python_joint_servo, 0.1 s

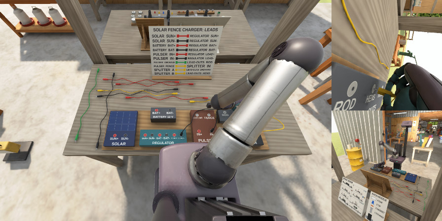R joints 38 54 19 121 56 -69 -81, 384 -301 922, -39 -69 -61, 87 -50 0, 0, tips 15 36 107, 18 57 108, 7 45 63, -10 43 56, -22 42 51. Torso joints 775. Base. Head 0 62. Camera 5 151 1642, 47 0 -88, 0 -100 0
arm.servo_j([0.662, 0.945, 0.336, 2.107, 0.974, -1.211, -1.419])
arm.gripper.move(0.000)
arm.move_thumb(0.015, 0.036, 0.107)
arm.move_index(0.018, 0.057, 0.108)
arm.move_middle(0.007, 0.045, 0.063)
arm.move_ring(-0.010, 0.043, 0.056)
arm.move_little(-0.022, 0.042, 0.051)
torso.move(0.775)
base.move(0.000, 0.000, 0.000)
head.move(-0.001, 1.081)

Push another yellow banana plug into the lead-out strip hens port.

arm.servo_j([0.655, 0.949, 0.342, 2.106, 0.981, -1.209, -1.419])
arm.move_thumb(0.021, 0.057, 0.093)
arm.move_index(0.024, 0.034, 0.089)
arm.move_middle(0.007, 0.045, 0.062)
arm.move_ring(-0.011, 0.042, 0.056)
